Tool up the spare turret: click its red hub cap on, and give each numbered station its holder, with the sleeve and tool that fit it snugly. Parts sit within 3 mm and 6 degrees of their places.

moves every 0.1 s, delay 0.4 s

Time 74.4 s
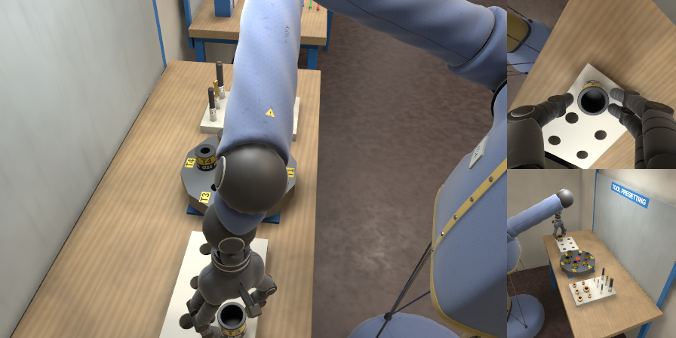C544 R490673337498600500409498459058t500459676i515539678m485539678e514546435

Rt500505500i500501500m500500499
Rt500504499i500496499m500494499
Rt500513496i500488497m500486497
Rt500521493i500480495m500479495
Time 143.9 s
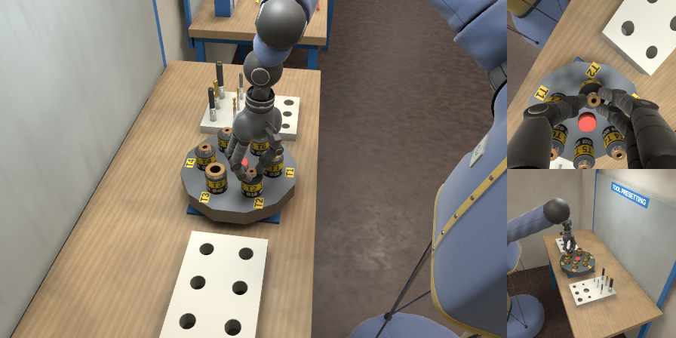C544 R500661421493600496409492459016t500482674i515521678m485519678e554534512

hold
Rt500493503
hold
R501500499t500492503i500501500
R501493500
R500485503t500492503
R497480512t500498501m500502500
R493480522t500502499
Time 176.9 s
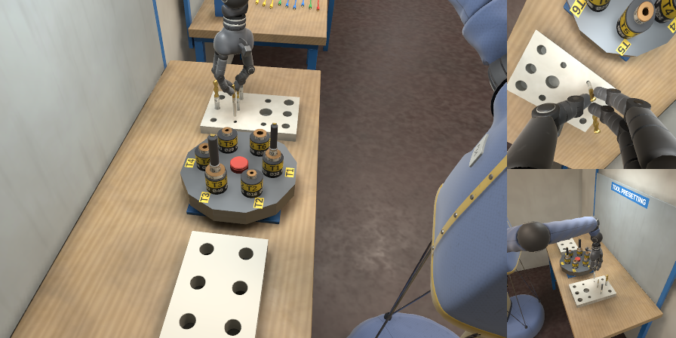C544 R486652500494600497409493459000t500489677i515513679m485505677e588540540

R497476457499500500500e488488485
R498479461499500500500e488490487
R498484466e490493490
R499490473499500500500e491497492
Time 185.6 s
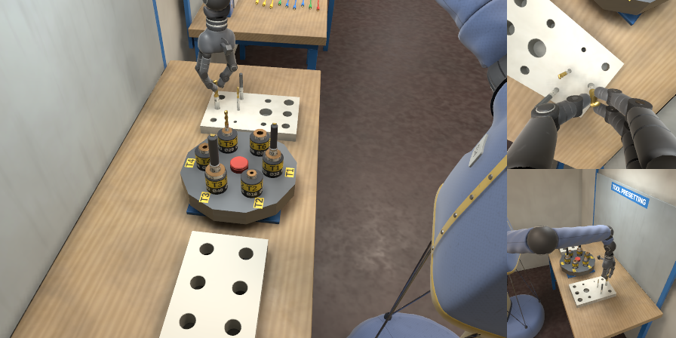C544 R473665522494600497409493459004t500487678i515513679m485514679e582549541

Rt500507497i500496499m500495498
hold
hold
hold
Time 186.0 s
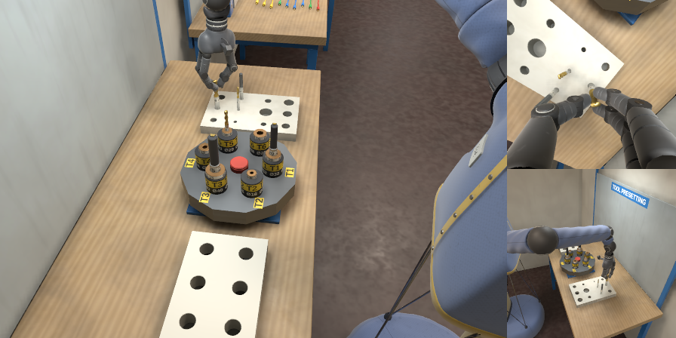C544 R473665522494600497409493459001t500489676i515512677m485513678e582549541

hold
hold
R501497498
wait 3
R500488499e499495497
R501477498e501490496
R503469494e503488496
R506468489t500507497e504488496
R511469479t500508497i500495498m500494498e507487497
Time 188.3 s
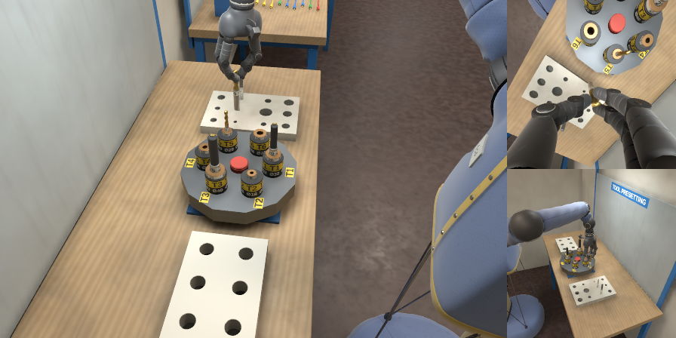C544 R493634484492600497409492459001t500489676i515511677m485513678e594530537

R516494470e498496496
R511500480
R506505488
R502505494
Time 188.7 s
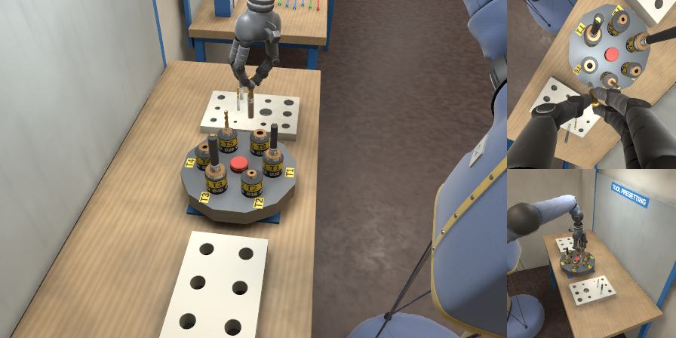C544 R503628465491600497409491459001t500489676i515511677m485513678e594526534

hold
hold
R501498498
hold
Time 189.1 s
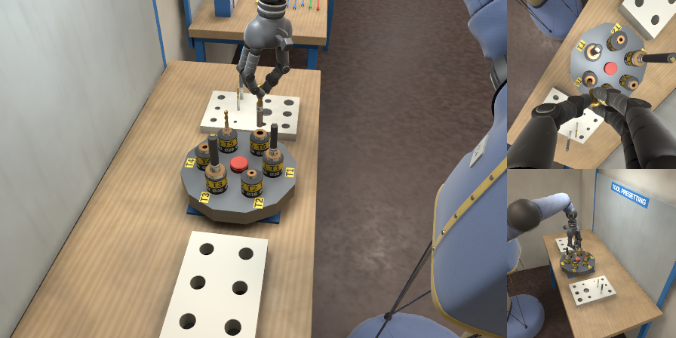C544 R507629459492600497409491459001t500489676i515511677m485513678e592525533

hold
hold
hold
R501499498
hold
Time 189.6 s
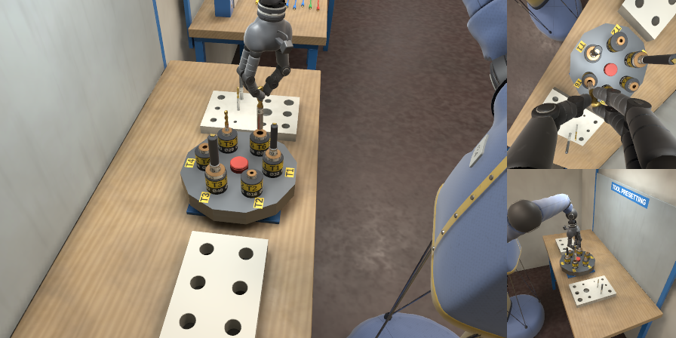C544 R506630458492600497409491459001t500489676i515511677m485513678e592526533

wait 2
R501500498
R501502497
R500503498
R500502498
R501502498
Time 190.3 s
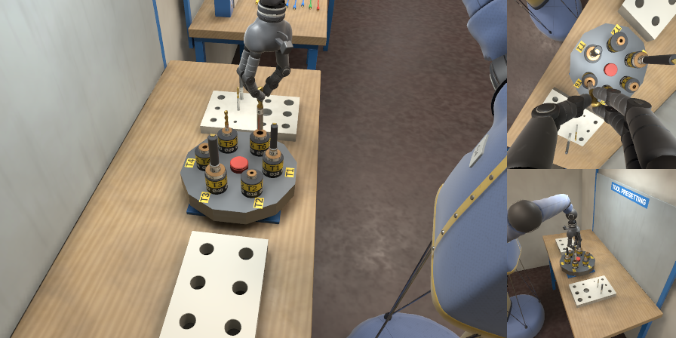C544 R507630458492600497409491459001t500489676i515511677m485513678e592526533

R501502498
R501503499
R501503499
R501503499
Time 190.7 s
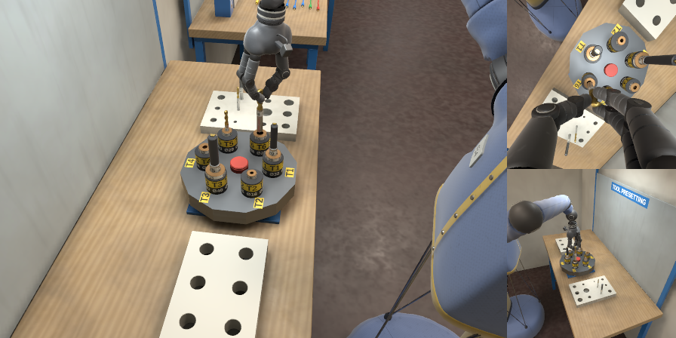C544 R506632458492600496409491459001t500489676i515511677m485513678e591527533

R501503498
hold
hold
hold
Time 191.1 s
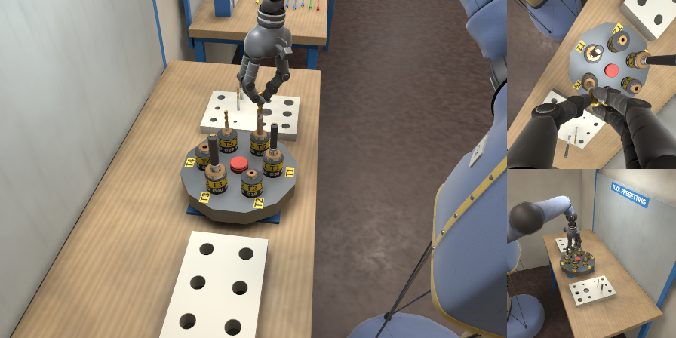C544 R507634458492600497409491459001t500489676i515511677m485513678e591528534

R501502499500500501500
R501507499
R501511499e498506503
R500513499e497507503
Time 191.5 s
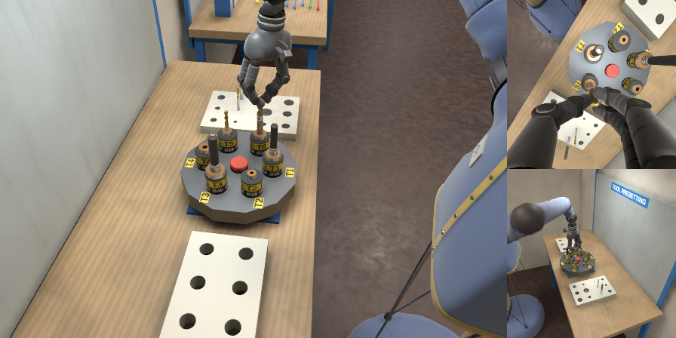C544 R507635458492600497409491459001t500489676i515511677m485513678e590528534

R500514498e496509504
R501515499e496510504
R501512499
R501508498
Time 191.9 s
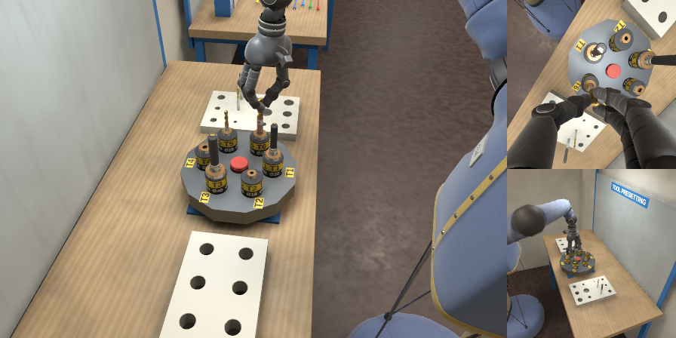C544 R507639458491600497409491459000t500489676i515511677m485513678e589530535

R501505498
R501503498
Rt500505497i500498498m500496498
Rt500496500i500503500m500502500
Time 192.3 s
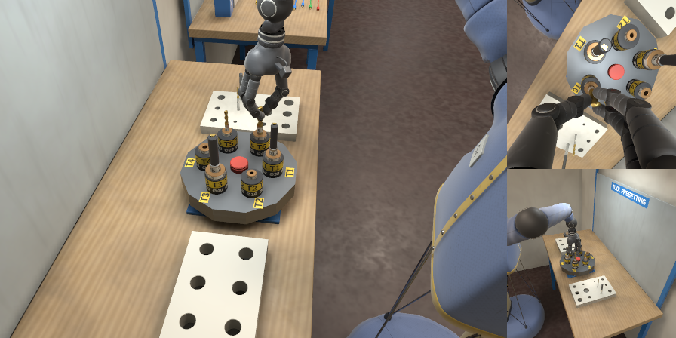C544 R507645458491600496409491459000t500489676i515511677m485513678e587533535

Rt500491501i500507501m500506501
Rt500490501i500508501m500506501
Ri500507501m500506500
Rt500497500i500503500m500503500
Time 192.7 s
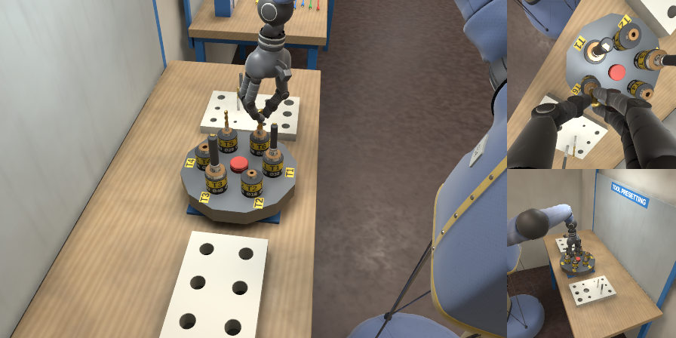C544 R507646458491600496409490459002t500488676i515512677m485513678e587533536

Rm500501500
Rt500501500i500499500
hold
hold
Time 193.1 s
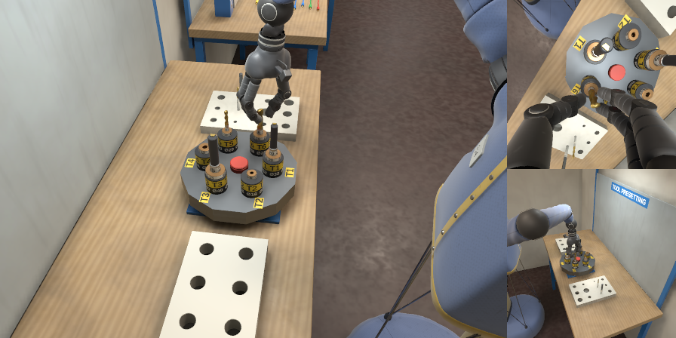C544 R507646458491600496409490459018t500479677i515520678m485520678e587533536

R500489499t500496500i500504500m500503500
R500480500t500499500i500501500m500499500
R500475502i500499500m500499500
R499478507t500502500i500498500e511493501
R495484517e513497504
R492492528e513503508
R489501538500500499500e512510511
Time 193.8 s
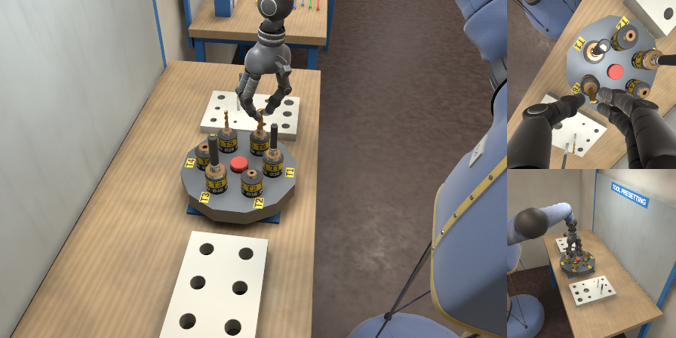C544 R506641458491600496409490459021t500478677i515521678m485521678e589531535

R487506544501500499500e510513512
R486511547e508515512
R486512546e506514511
R486513546501500499500e504514510
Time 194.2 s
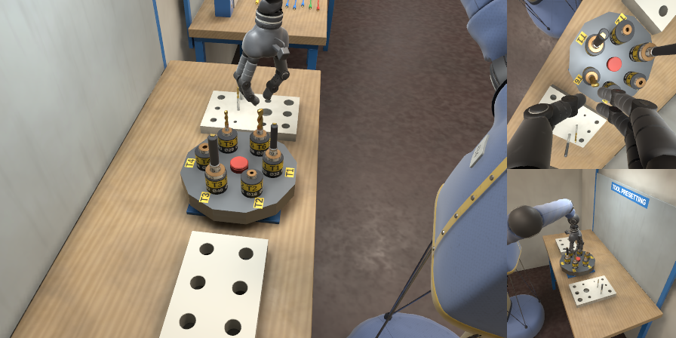C544 R504636467491600496409490459018t500479677i515519678m485519678e595531538

R487514546e503514509
R486515546e501514508
R487516546502500500500e499514507
R488518544e497514506
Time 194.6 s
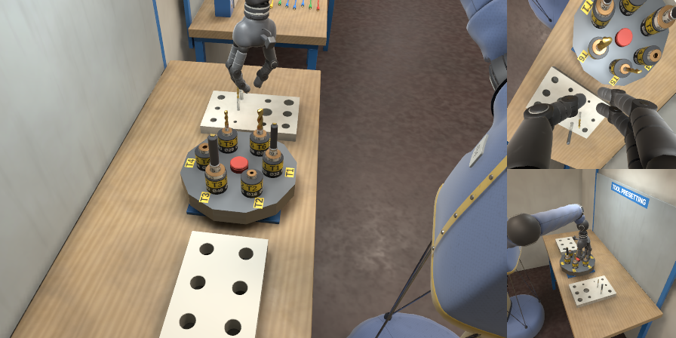C544 R498641487493600496409492459018t500479677i515519678m485519678e598537542

R489519539e496514505
R491519531501501500500
R493519523
R496517513
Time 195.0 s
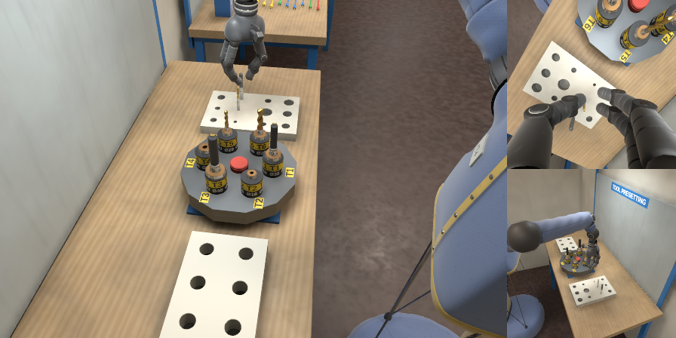C544 R492649507494600496409493458018t500479677i515519678m485519678e598542545

R498514504
R500508499
R501502499
R501499499
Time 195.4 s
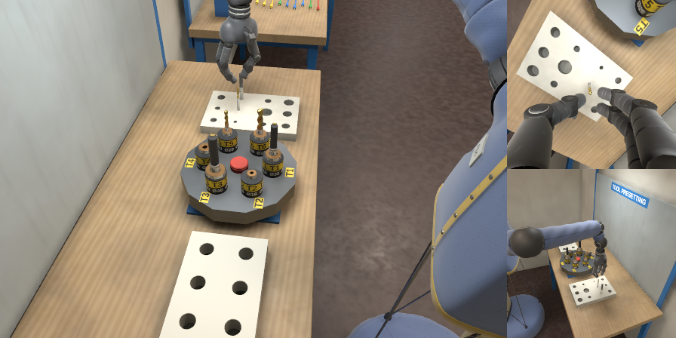C544 R489657520495600496409494459018t500479677i515519678m485519678e596547547

hold
hold
R500502499
R500505499
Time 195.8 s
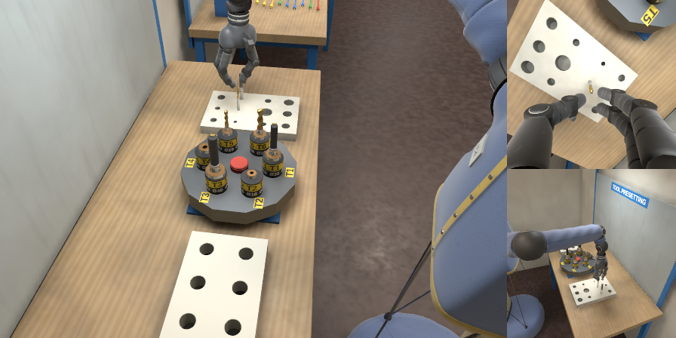C544 R488661521494600497409494459018t500479677i515519678m485519678e596548547

R501509499
R501512498
R501513498e496506501
R500511499t500505500i500496500m500496500
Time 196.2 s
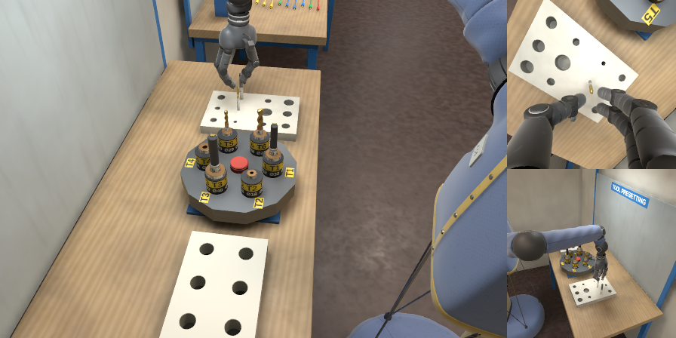C544 R488662521495600497409494459018t500479677i515519678m485519678e595549547

R500507499i500495500m500495500
R501505499t500505500i500495500m500495500
Rt500505500i500495500m500495500
Rt500505500i500495500m500495500
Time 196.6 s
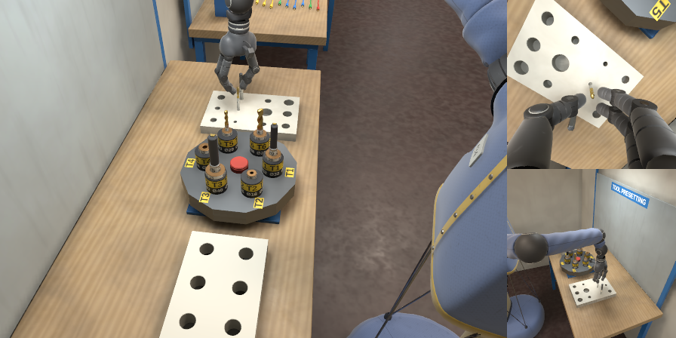C544 R488668521495600497409494459016t500480677i515519678m485519678e594551548

R500498498t500505500i500495500m500494500
Rt500505500i500495500m500494500
Rt500502499i500498499m500499499
Rt500504497i500496497m500498498
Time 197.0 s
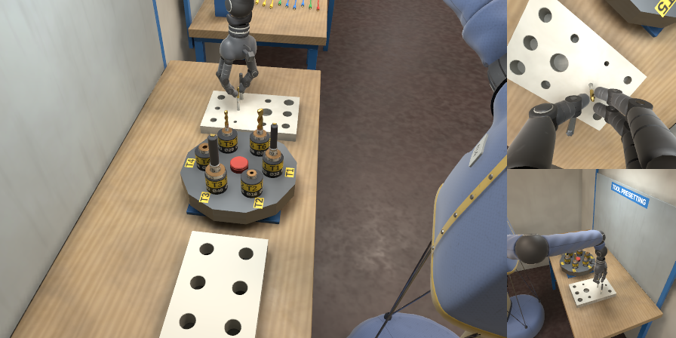C544 R488669521495600497409494459003t500487677i515513678m485512678e594552548

hold
Rt500506498i500494498m500497499
Rt500505499m500498500
hold
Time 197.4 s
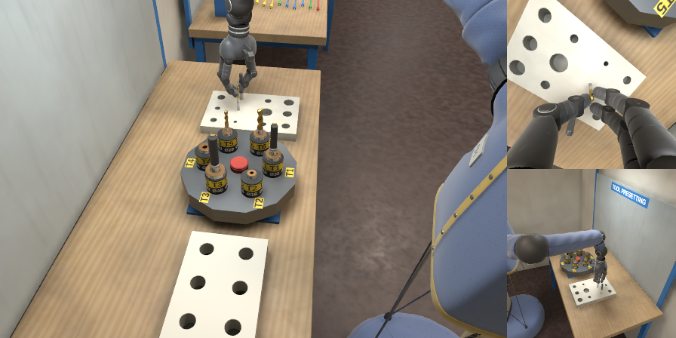C544 R488669521494600497409494459000t500489677i515511678m485508677e594552548

hold
hold
R501488499
R501477498
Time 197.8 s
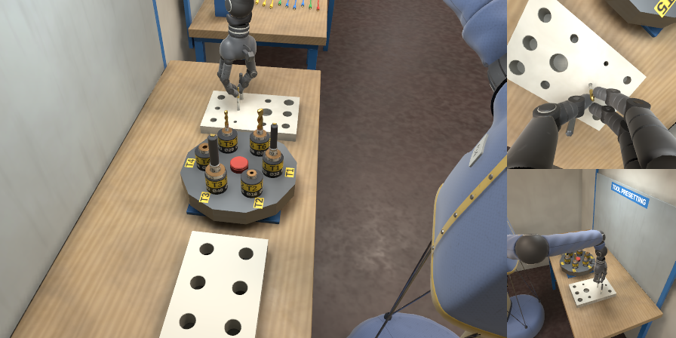C544 R488669521494600497409494459000t500490677i515511678m485506677e594552548

R501470493
R502470486e500486494
R503473474e498485492
R505474462e496486492
R506476452e493488491
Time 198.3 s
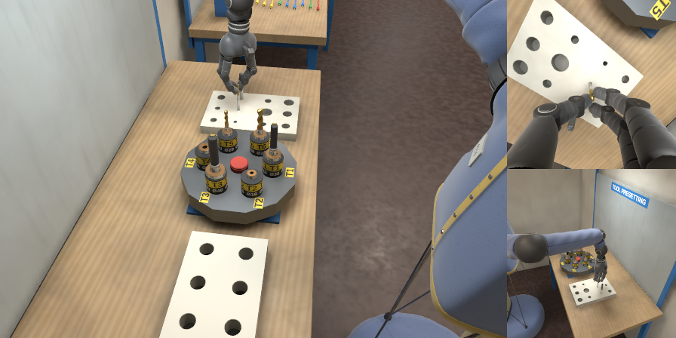C544 R488662520494600497409493459000t500490677i515511678m485506677e596549548

R506476448e491488490
R507479446499499500500e490489490
R507481445e489488489
R507482444e487488488
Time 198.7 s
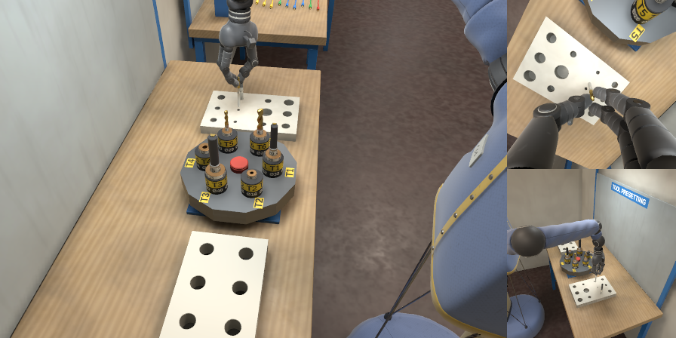C544 R490653509494600497409494459000t500490677i515511678m485506677e595542544

R506482444e485489487
R506482444498500500500e485489486
R506483444e485489485
R507484444498500500500e484489484
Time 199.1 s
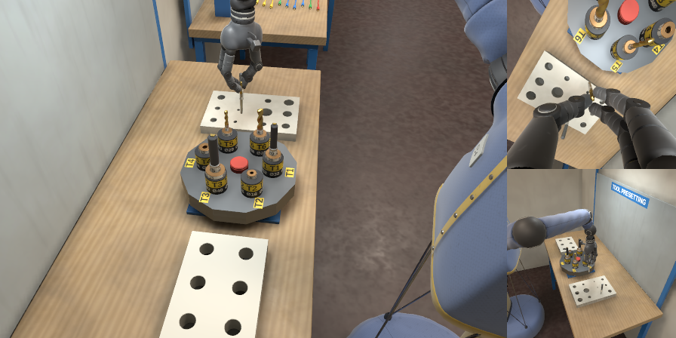C544 R492645487494600497409493458000t500490677i515511678m485506677e590536538

R507484444e482490482
R507486443e480490481
R507487444e479490479
R506489446498500500500e480491479
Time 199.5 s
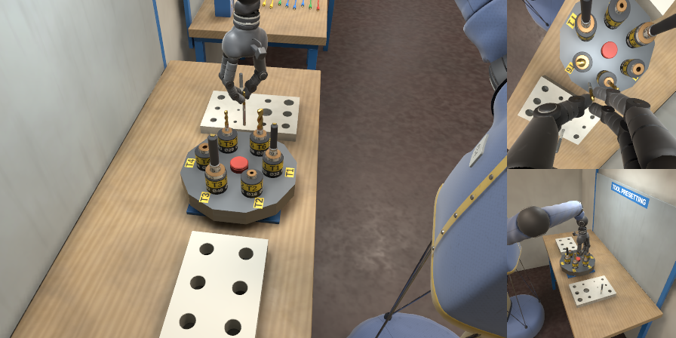C544 R494638464493600496409492459000t500490677i515511678m485506677e583529531

R506492448e481493480
R506496455e481496482
R505501464e483500486
R503506477e487504493
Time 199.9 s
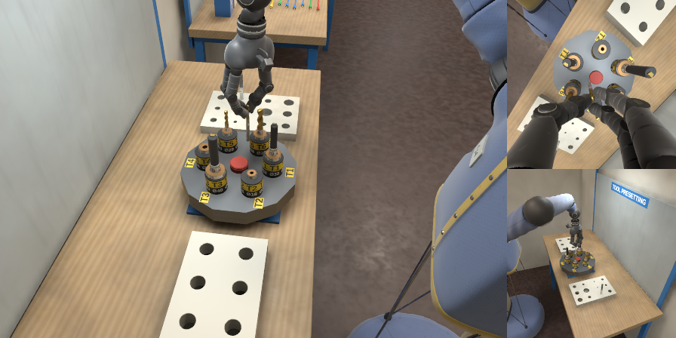C544 R497632441493600496409492459000t500490677i515511678m485506677e574524521

R502510489
R501507496
R501503498
hold
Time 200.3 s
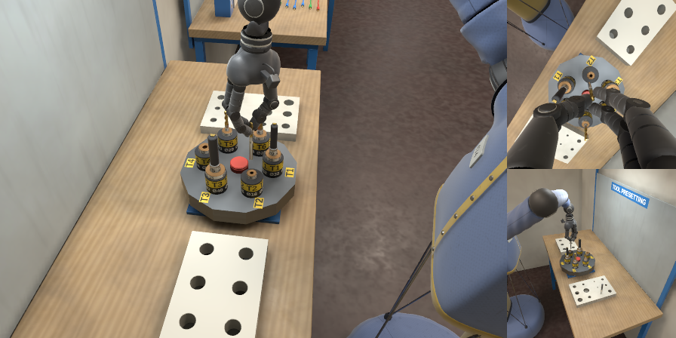C544 R499632424493600495409492459000t500490677i515511678m485506677e567522513

hold
R500499498
hold
hold
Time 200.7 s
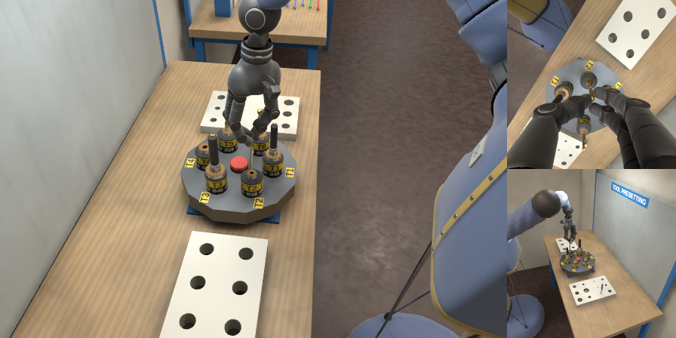C544 R499635423493600494409492459000t500490677i515511678m485506677e565523514

hold
R501501499
R501503499
R501505499
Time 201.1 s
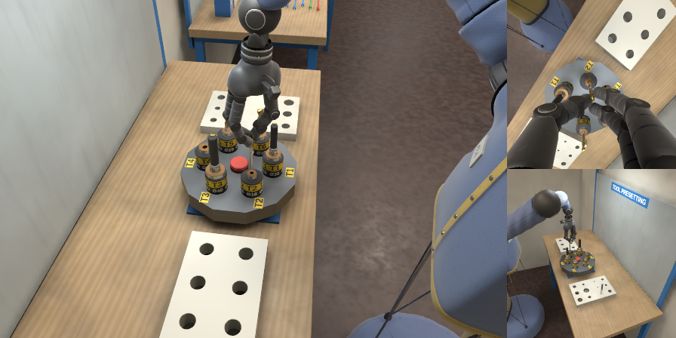C544 R499635422493600494409491459000t500490677i515511678m485506677e565523513

R500505498
R500504498
R501504499
R501504499
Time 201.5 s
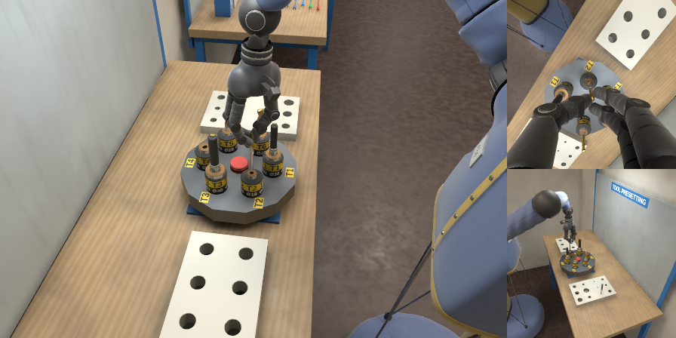C544 R499636422493600494409491459000t500490677i515511678m485506677e565524514

R501503499
R501501498
R501500498t500503499i500493498
hold
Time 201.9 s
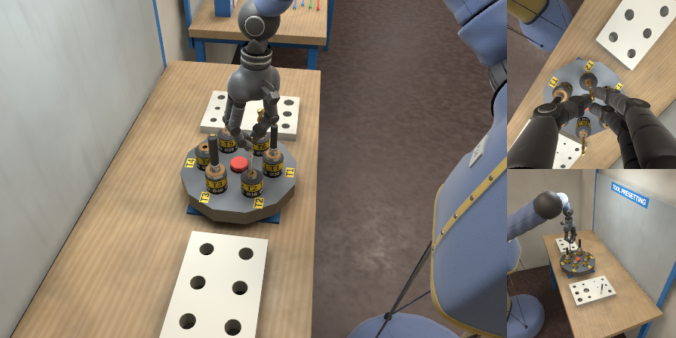C544 R499639423493600494409492459000t500490677i515511678m485506677e564526514

hold
R500502499
R500507499
R500512498
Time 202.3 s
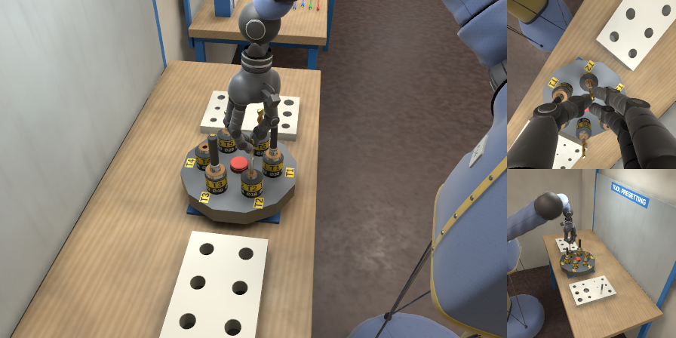C544 R499640422493600494409492459000t500490677i515511679m485506677e563526514

R501514498e495507501
R501515498
R501514499
R501512499
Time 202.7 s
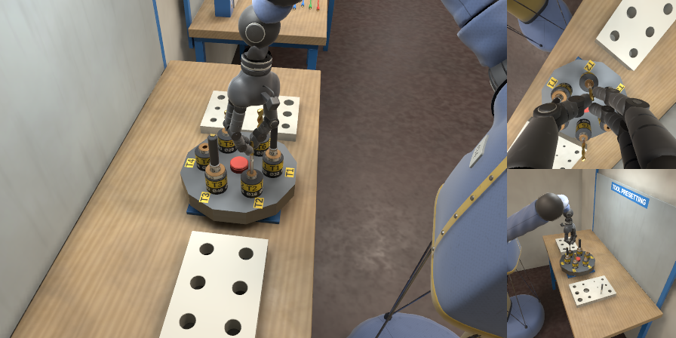C544 R499643422493600494409492459000t500490677i515511679m485506677e562528514

R500509499
R501506499
R501503499t500503499i500495498
Rt500501499i500498499
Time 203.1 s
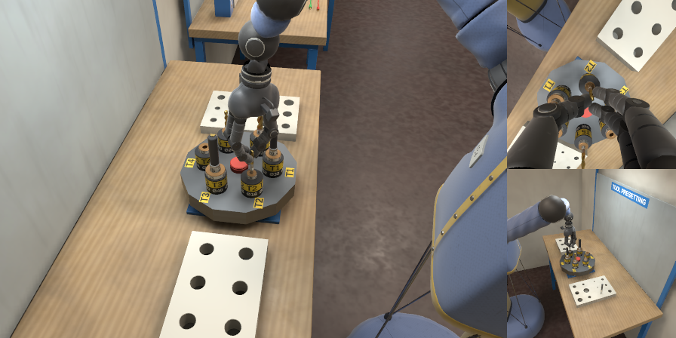C544 R499649422493600494409492459000t500490677i515511679m485506677e559531514

Rt500499500i500501500m500501500
Rt500498500i500502500m500503500
Rt500496500i500503500m500504500
Rt500495500i500504500m500505500
Rt500493500i500506500m500508501
